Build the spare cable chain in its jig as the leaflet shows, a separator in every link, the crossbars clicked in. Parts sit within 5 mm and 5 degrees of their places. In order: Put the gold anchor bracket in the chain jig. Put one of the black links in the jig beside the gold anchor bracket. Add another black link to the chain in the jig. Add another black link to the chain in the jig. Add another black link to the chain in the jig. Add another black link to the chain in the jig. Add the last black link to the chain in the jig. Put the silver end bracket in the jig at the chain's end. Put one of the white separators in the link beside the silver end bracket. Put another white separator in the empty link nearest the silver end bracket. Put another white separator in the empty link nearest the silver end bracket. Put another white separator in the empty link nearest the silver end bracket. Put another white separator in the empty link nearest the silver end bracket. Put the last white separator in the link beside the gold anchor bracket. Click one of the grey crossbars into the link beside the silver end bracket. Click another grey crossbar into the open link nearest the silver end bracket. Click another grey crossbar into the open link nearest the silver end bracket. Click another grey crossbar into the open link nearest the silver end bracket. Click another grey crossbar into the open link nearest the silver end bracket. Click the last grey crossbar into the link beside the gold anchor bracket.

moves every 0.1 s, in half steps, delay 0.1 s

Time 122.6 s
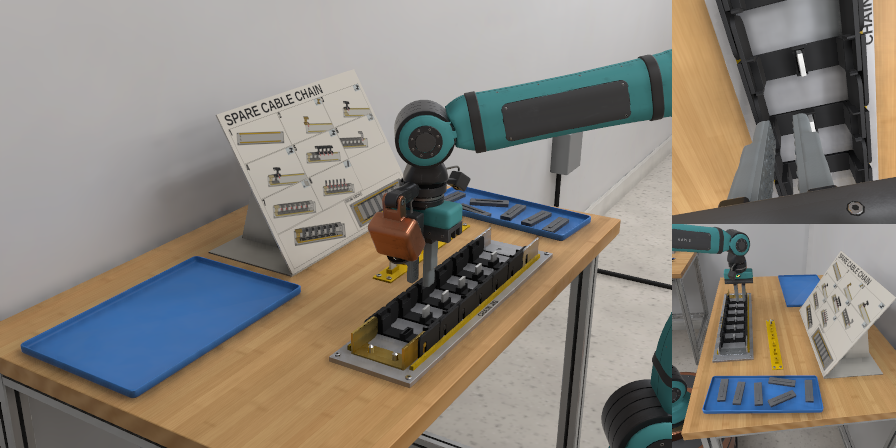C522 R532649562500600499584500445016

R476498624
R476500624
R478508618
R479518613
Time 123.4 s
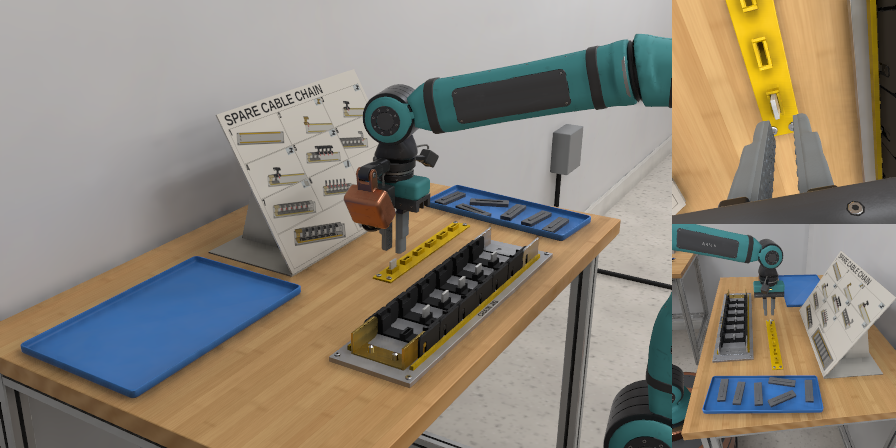C522 R524653601500600499583499445016

hold
hold
hold
R501506502
R501514502
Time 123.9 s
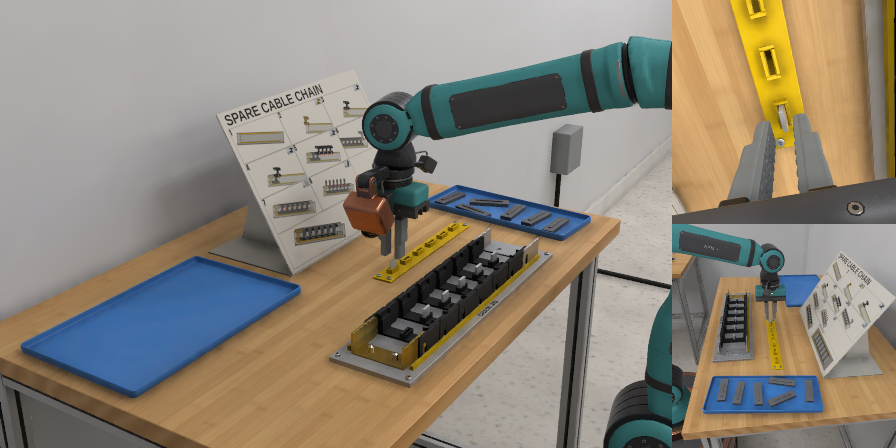C522 R523656602500600500583500445016

R503522501
R502522499
R502516499
hold
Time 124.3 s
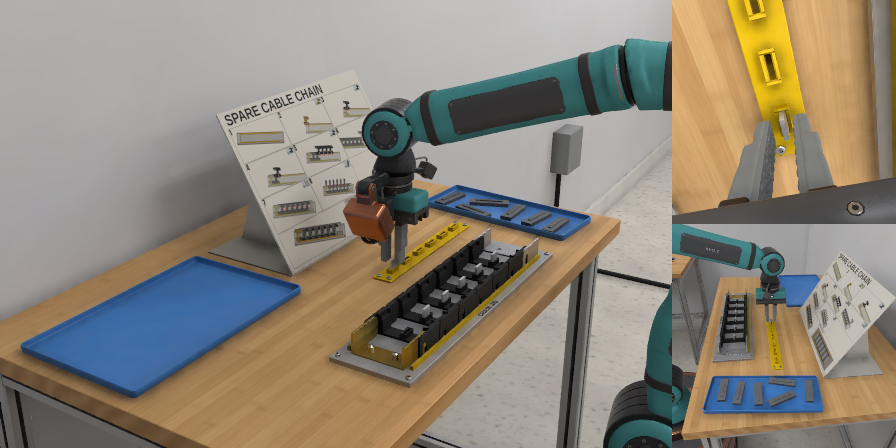C522 R524659602500600500583500445016

R502502499
hold
R502500499500502500484
hold
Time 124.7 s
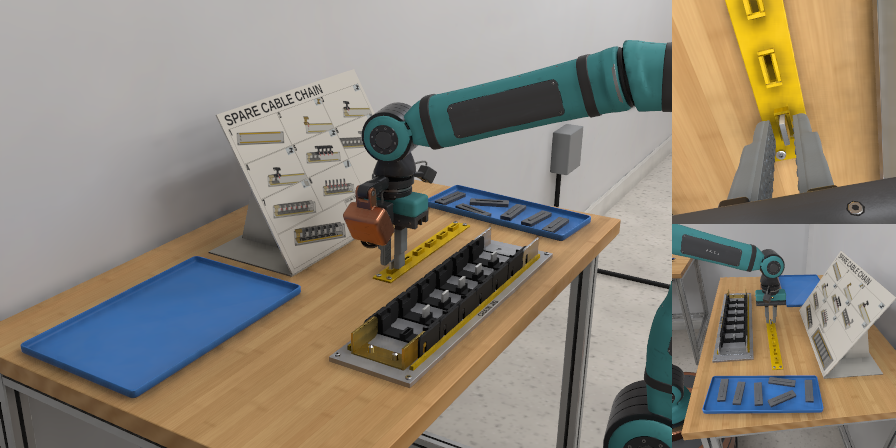C522 R523660602500600500583500445016

hold
hold
R502494499
R502484499
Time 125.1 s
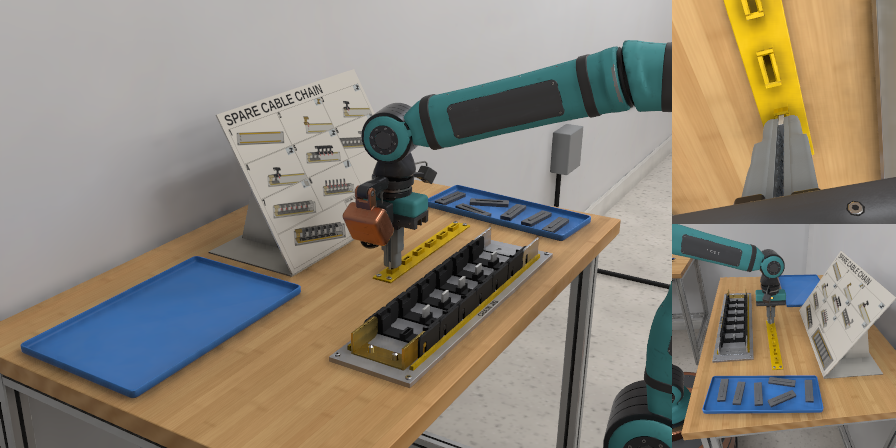C522 R523660602500600500583500444003

R502472499
R503460501
R503450486
R502442460
